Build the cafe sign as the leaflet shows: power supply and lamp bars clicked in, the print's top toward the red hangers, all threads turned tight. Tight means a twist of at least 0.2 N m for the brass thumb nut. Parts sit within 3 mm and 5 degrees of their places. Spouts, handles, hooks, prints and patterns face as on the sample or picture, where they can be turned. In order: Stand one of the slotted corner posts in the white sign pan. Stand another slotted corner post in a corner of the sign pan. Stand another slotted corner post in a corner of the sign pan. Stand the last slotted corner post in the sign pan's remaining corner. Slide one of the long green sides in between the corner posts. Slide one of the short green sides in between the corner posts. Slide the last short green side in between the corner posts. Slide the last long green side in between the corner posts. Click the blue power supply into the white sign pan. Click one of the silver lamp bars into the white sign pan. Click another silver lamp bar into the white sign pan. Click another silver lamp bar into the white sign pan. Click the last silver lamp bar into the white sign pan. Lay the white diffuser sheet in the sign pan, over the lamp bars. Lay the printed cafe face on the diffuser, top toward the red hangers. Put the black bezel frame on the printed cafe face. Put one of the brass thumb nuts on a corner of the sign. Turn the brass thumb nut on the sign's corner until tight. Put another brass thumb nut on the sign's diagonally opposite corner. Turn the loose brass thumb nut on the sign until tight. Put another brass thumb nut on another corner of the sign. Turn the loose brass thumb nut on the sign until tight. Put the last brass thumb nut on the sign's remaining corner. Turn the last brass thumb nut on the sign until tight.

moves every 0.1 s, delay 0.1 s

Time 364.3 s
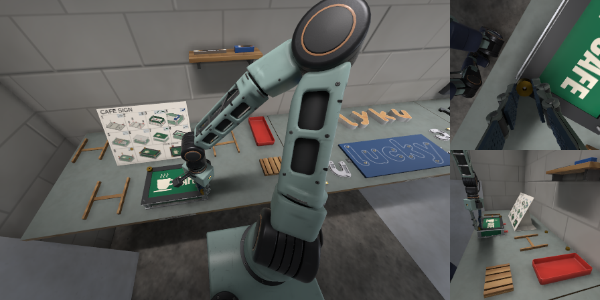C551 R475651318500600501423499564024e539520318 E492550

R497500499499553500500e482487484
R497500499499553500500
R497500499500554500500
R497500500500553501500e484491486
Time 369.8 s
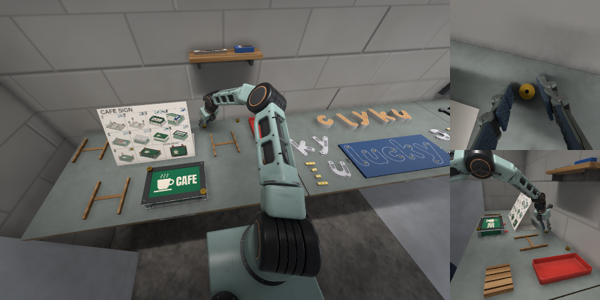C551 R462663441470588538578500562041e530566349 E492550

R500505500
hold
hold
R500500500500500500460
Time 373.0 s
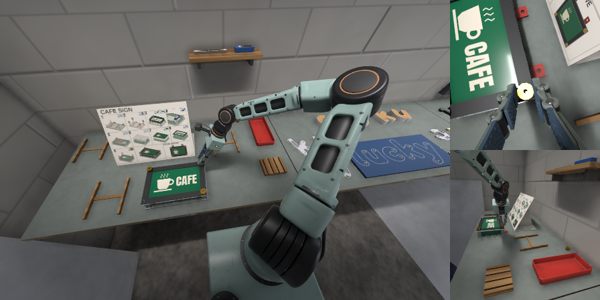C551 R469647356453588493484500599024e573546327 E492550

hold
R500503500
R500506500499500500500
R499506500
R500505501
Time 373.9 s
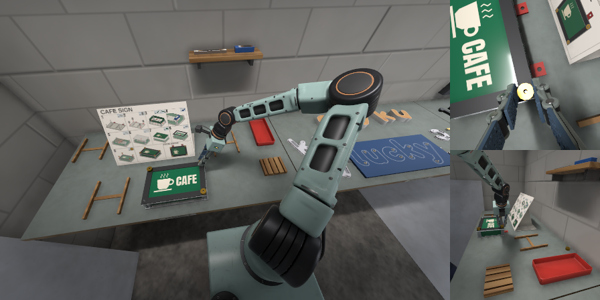C551 R469650356453588492484501599024e573548328 E492550

R500500500500500501510
hold
R500500500500500500500
hold
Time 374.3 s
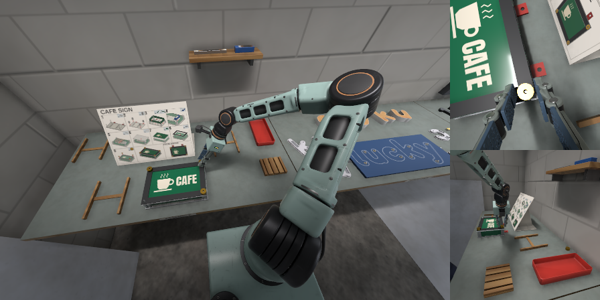C551 R469650356453588492484501599035e573548328 E492550

hold
R500500500500500498500
R500500500501500495500
R499501500502500489500e473480503
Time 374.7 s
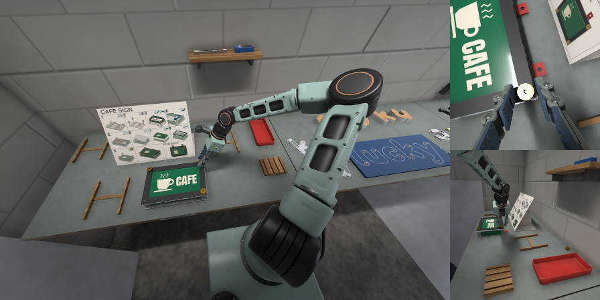C551 R469650356454588492484501599034e572548328 E492550

R498502499503500484500
R498501500503500481500
R498500499503500481500
R499500500504500481500
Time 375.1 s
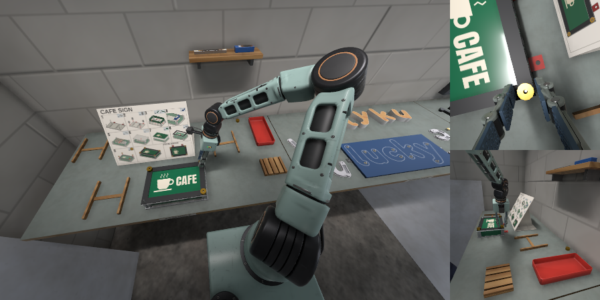C551 R469650356473596496484500599034e557537330 E492550

R499500500504500482500
R499499500503500487500
R499499500502496492500
R501500500501477497500e501508507
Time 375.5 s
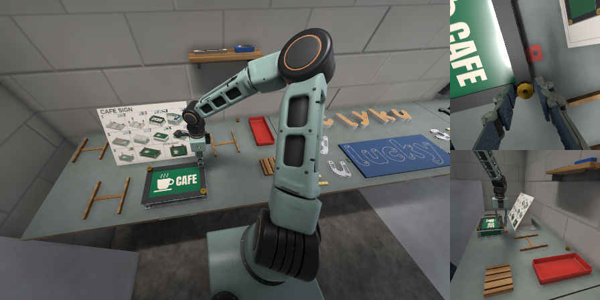C551 R468650356497600501484499599034e539531330 E492550

R500501500500457499500
R500501500500447500500
R499500500500445501500e516518510
R500500500500446501500
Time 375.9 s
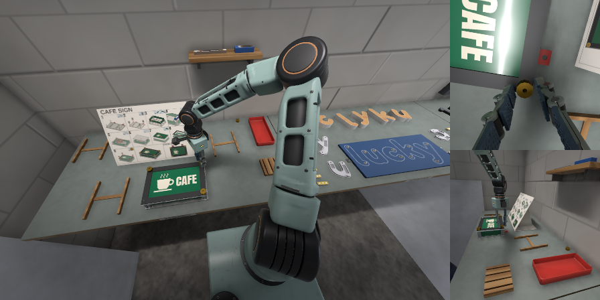C551 R468650356500600501436499577034e541536333 E492550

R500500500500445500500e514519509
R500500500501446500500
R500500500501446500500e511518508
R500500500500445500500
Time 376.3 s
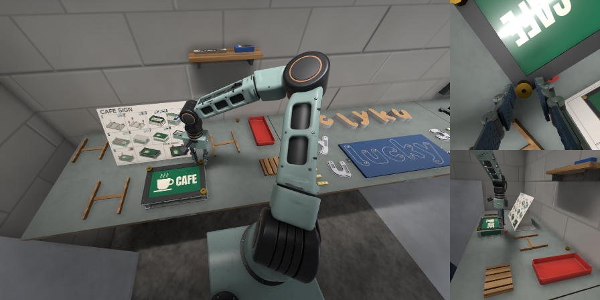C551 R468650356499600501400499506034e547543337 E492550

R499500500500445500500
R500500500500445500500e508518507
R500500500500450500500
R500500500500469501500
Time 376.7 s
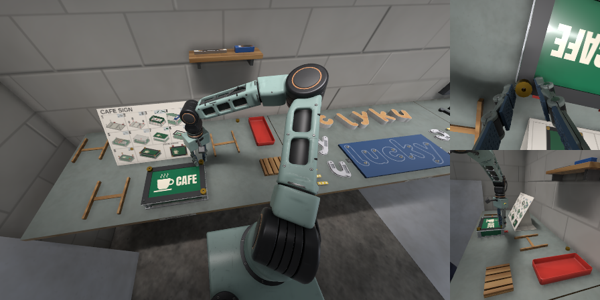C551 R468650356499600500428499431034e550551341 E492550

hold
R500500500500498500500
R500500500500500500466
hold
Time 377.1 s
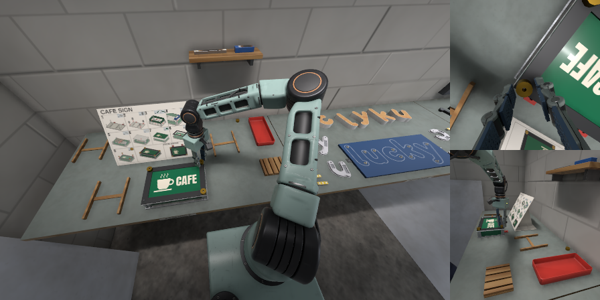C551 R468650356499600499450499413034e551554341 E492550

R500500500
hold
hold
hold
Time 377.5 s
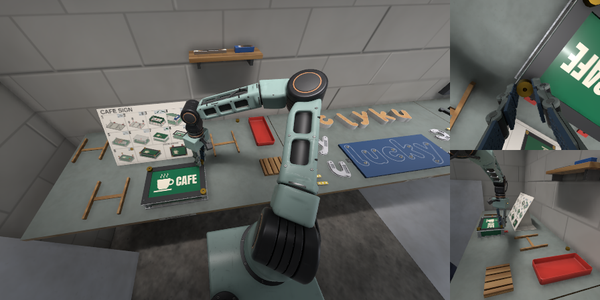C551 R468650356499600499450499414025e552554341 E492550

hold
hold
R499501499500504500500
R499501499500523500500e497496499
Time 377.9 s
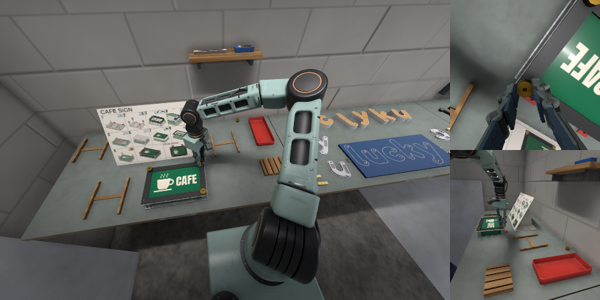C551 R468650356499600499450499414024e551554341 E492550

R499501499500544500500
R499501499499555500500
R499501499499556500500e491484494
R499501499499557500500
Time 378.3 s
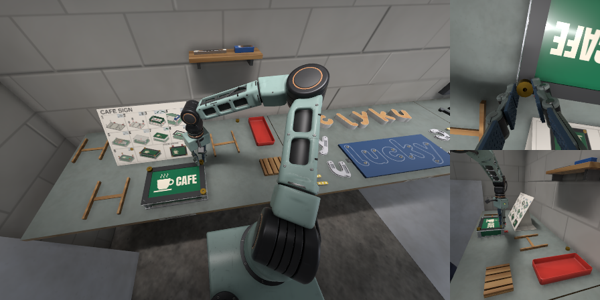C551 R468650356499600500413499452024e550549339 E492550

R499501499499557500500
R499501499499557500500e487483492
R499501499500557500500
R498501499500557500500e485484492
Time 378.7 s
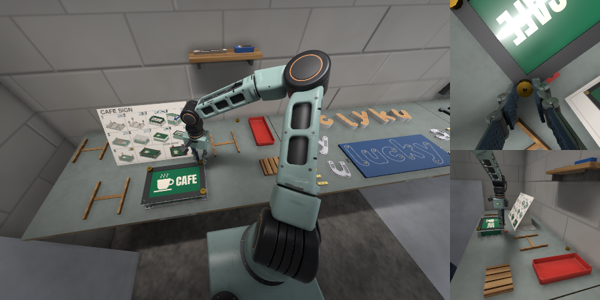C551 R468650356499600501405499533024e545541336 E492550

R498501499499557499500
R498501500499556500500
R499501500500556500500
R499501500500557500500e484485490
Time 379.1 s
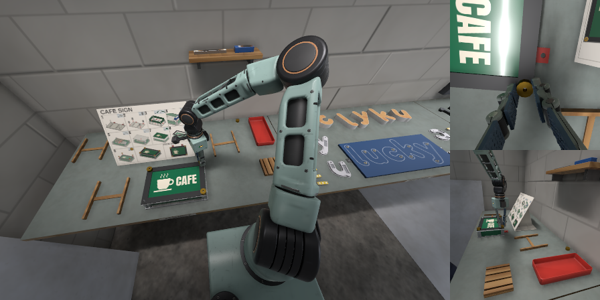C551 R468650356500600501460499592024e539534332 E492550

R499501500500557500500
R499501500500556500500
R499501500500557500500e483488490
R499501500500557500500
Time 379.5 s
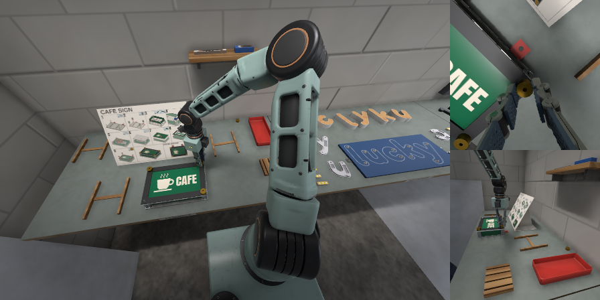C551 R468650356501600501542499591024e532527327 E492550

R499502500500556500500
R500502500500557500500
R500502500500556500500e485493491
R500502500500556499500
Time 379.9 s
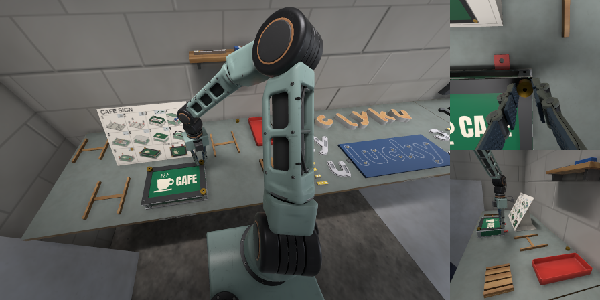C551 R468650356501600500596499529024e524523322 E492550

R500502500500557500500
R500502500500556500500
R500502500500555499500e486496492
R501502500500556499500
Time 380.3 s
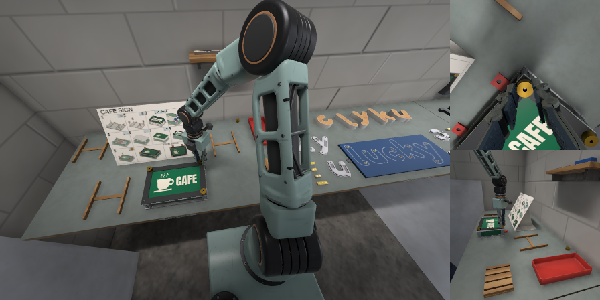C551 R468650356500600500586500449024e518519318 E492550

R501502500500556500500
R501502500500557500500
R501502500499552499500
R501502500499533499500
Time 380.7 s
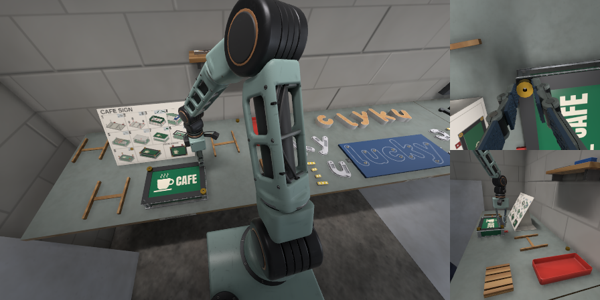C551 R467650356499600500520500402024e512517314 E492550

R501502500500512500500
R501502500500502500500
hold
R501501500500500500510
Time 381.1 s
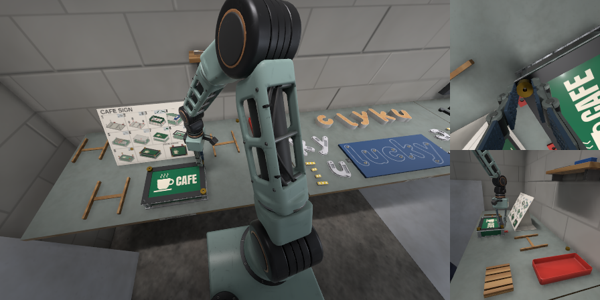C551 R467650356499600499490499401024e509517312 E492550

R500501500500499500509
R500501500500495500500
R499500499500476500500
R500500499500456500500e514503510
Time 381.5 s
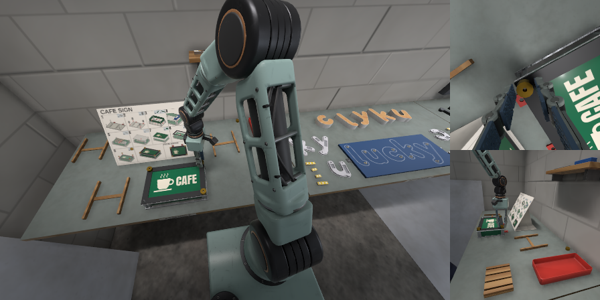C551 R467650356499600500493499400033e509517312 E492550

R500500500500447500500
R501499501500445500500
R500500500500445500500
R500500500500445501500
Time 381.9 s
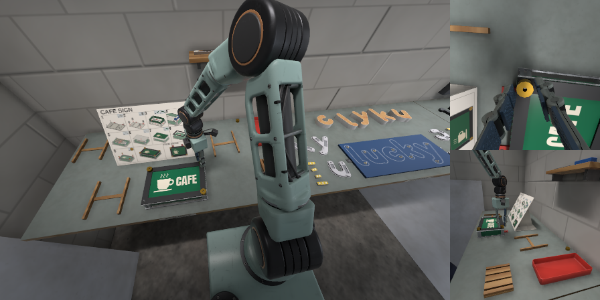C551 R468650356500600499561499420033e515519316 E492550

R500500500500444501500e518508511
R500500500500445500500
R500500500500445500500
R499500500500445500500e516509511
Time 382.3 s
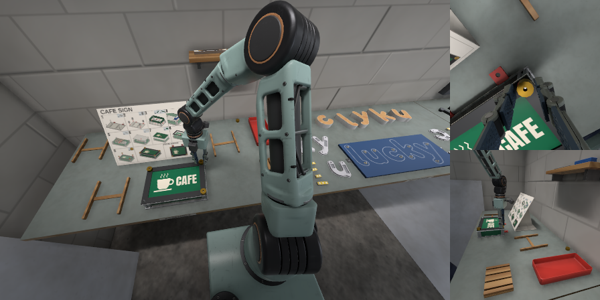C551 R468650356500600500600500491033e522521320 E492550

R500500500501445500500
R500500500500445500500
R499500500500445501500e518512512
R500500501500444501500
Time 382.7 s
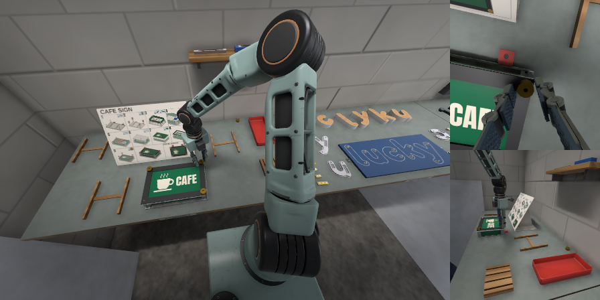C551 R467650356501600501574499567033e528525325 E492550

R501500500501444500500
R500500500501445500500e517515512
R499501500500446500500
R500501500500445500500
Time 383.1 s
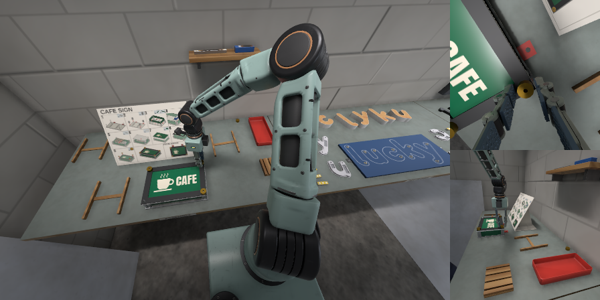C551 R468650356500600501500499600033e536531330 E492550

R500500499501444500500e516517510
R500500499501445501500
R500500501500446500500
R500500500500445500500e512519510
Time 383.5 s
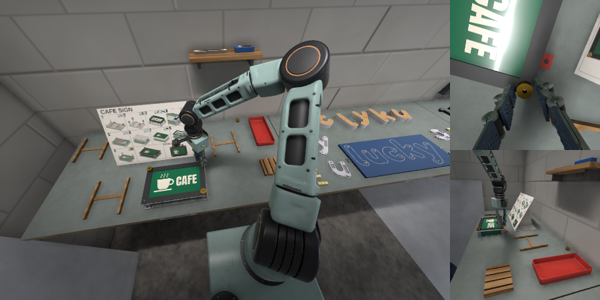C551 R467650356499600501427498568033e543538334 E492550

R499500500501444500500
R500500500501445500500
R500500500501445500500e510519508
R500501500500449500500
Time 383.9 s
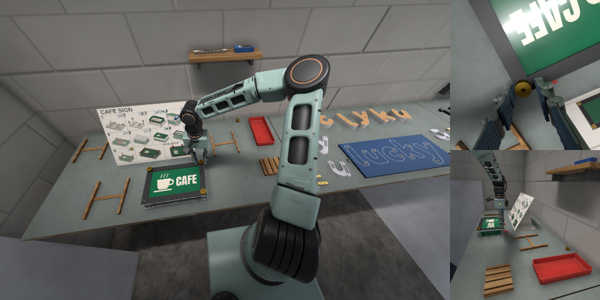C551 R467650356499600501400499492033e547545338 E492550

R500501500500468500500
R500500500500488500500
hold
R500500500500500500467
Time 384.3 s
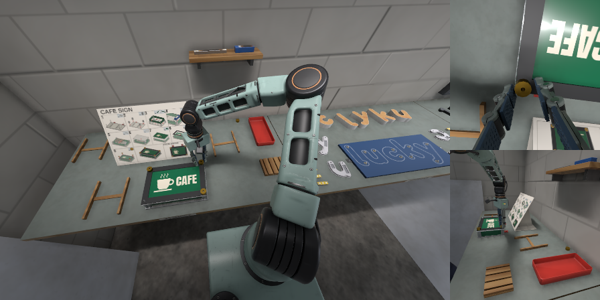C551 R467650356499600500416499446033e550550340 E492550

hold
hold
hold
hold
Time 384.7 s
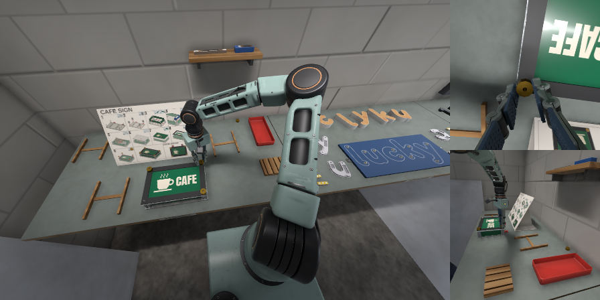C551 R468650356499600500416499446025e550550340 E492550

hold
R498500499500504501500
R498500499500523501500
R498500499499544501500e495488495
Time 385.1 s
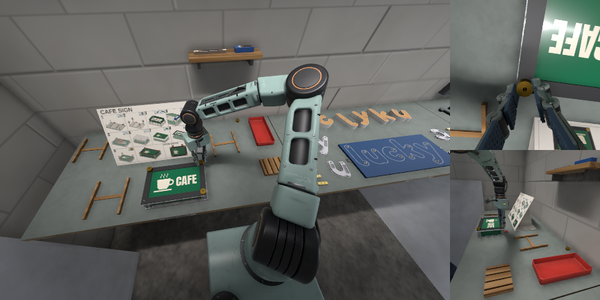C551 R468650356499600500415499447024e550550340 E492550

R498500499499555500500
R498500499499557500500e490483493
R497500498499557501500
R497500499499557501500
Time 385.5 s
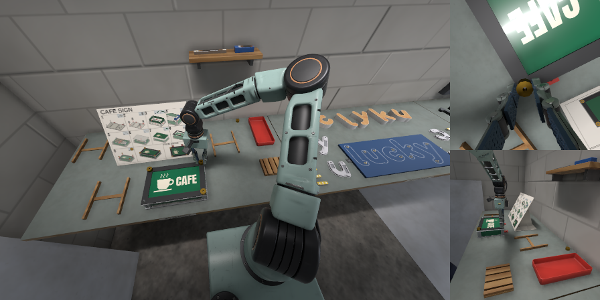C551 R468650357499600501401499517024e547544337 E492550

R497500499499557500500e486483491
R497500499500556500500
R497500499500557500500
R497500499500557500500e484484491
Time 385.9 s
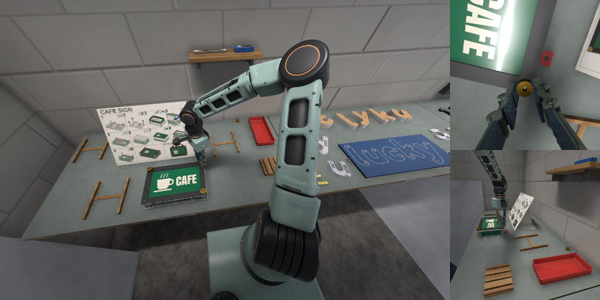C551 R468650356500600501447499585024e541536333 E492550

R497500499499557501500
R497500500499557501500
R497500500500558500500
R497500500500557500500e482488489
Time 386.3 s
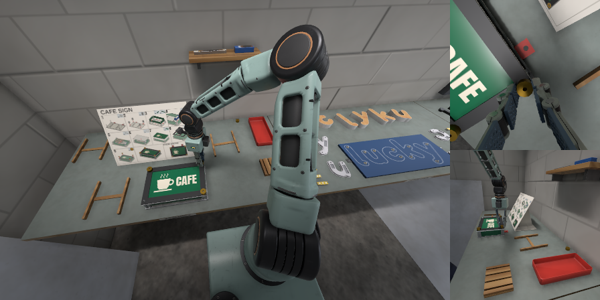C551 R468650356500600501527499596024e534529329 E492550

R497500500500557500500
R498500500500557500500
R498501501500556500500
R498501501500557500500e485492491
